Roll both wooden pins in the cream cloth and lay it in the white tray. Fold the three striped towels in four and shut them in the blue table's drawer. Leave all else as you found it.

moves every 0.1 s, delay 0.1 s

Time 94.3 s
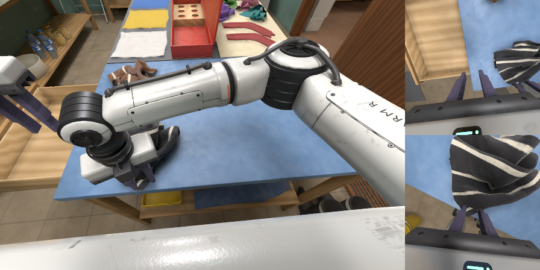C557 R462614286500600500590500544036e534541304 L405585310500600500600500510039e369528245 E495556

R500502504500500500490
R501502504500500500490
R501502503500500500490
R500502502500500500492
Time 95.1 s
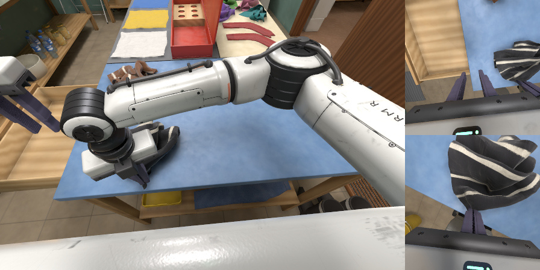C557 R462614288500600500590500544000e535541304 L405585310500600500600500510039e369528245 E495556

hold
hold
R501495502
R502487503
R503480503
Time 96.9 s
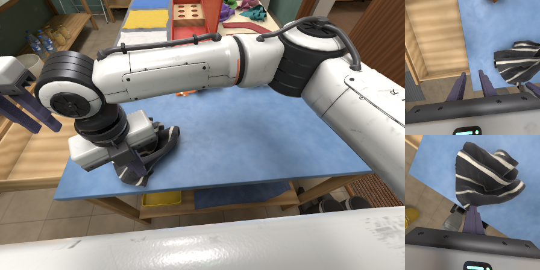C557 R463602289500600500583500556001e537536305 L405585310500600500600500510039e369528245 E495556

R499500498500487500500
R500500498500486500508e499495500
R500500498500485500500
R500500498500484500511
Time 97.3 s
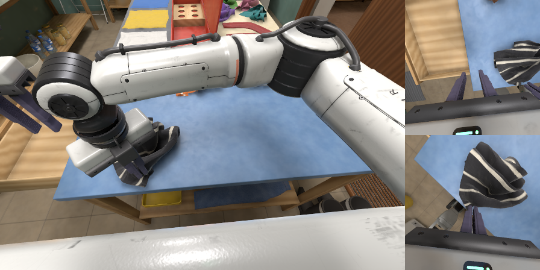C557 R463602288500600500571500571004e536535305 L405585310500600500600500510039e369528245 E495556

R500501497500483500500
R499501497500483500500
R499500497500483500500
R500500497500482500504
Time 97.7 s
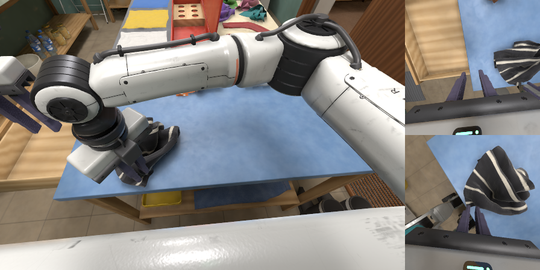C557 R463602287500600500551500586015e536535305 L405585310500600500600500510039e369528245 E495556

R500500497500482500500
R500500498500482500503
R500500498501482500500
R500501497501483500500
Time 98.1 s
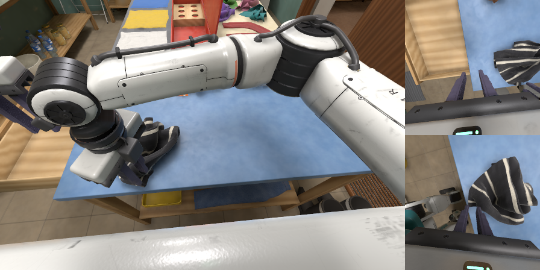C557 R463602286500600500521500598022e536535305 L405585310500600500600500510039e369528245 E495556

R499501498500483500500
R499500498500484500505
R500500498500484500500
R500501498500485500500
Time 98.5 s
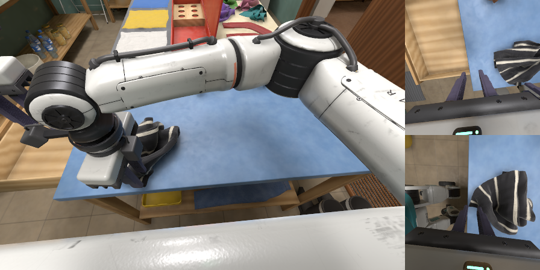C557 R463602284500600500495500600027e535535304 L405585310500600500600500510039e369528245 E495556

R500501499500486500500
R500501499500486500505
R500501499500487500500
R500501499500489500500
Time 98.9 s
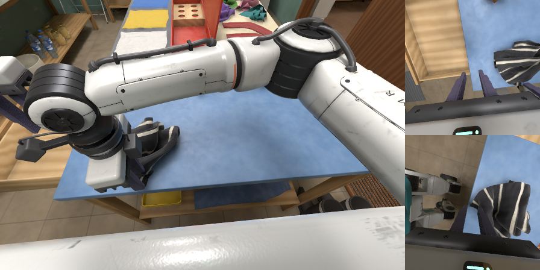C557 R463602284500600500473500596032e535536304 L405585310500600500600500510039e369528245 E495556

R500501499500491500500
R500501499500491500500
R500504499500492500500
R500509500500493500503e500501500
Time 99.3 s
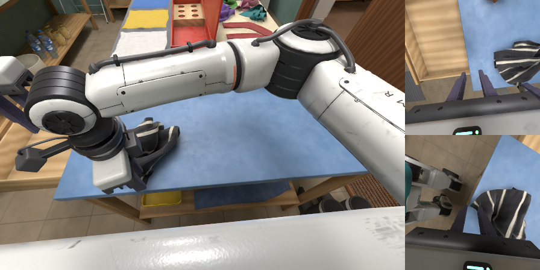C557 R463603284500600500460500592032e535536304 L405585310500600500600500510039e369528245 E495556

R500514500500494500500
R500516500500494500500
R500516500500495500500
R500514501500497500500
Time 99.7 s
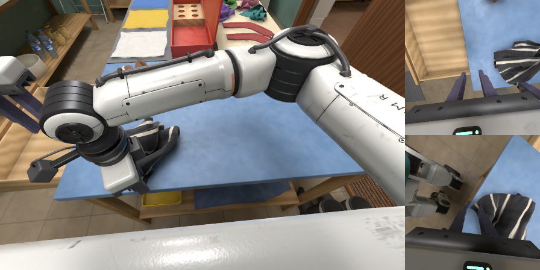C557 R462608283500600500451500587035e535538304 L405585310500600500600500510039e369528245 E495556

R500510500
R500507500
R500505500
R500503500
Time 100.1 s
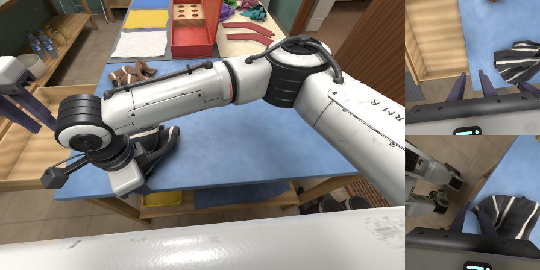C557 R463613283500600500449500586035e535541304 L405585310500600500600500510039e369528245 E495556

hold
R500502500
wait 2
R500502501500500500493
R499502502500500500488
R499502503
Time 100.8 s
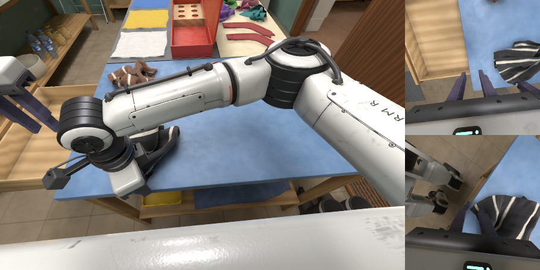C557 R462614284499600501449499586035e535541304 L405585310500600500600500510039e369528245 E495556

R498502503499500499483
R498502503
R498502504500500500494
R498502504
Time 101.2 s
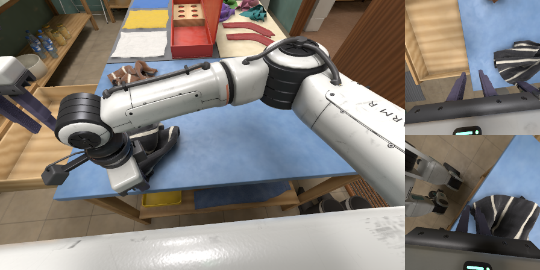C557 R461614285500600500449500586011e534541304 L405585310500600500600500510039e369528245 E495556

R498502504500500500497
R498502504
R499502503500500500495
R499502502
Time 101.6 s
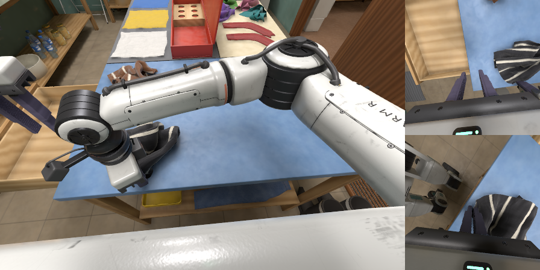C557 R461613287500600500449500586002e534541304 L405585310500600500600500510039e369528245 E495556

R499502502
hold
hold
hold
R501496500500501500500
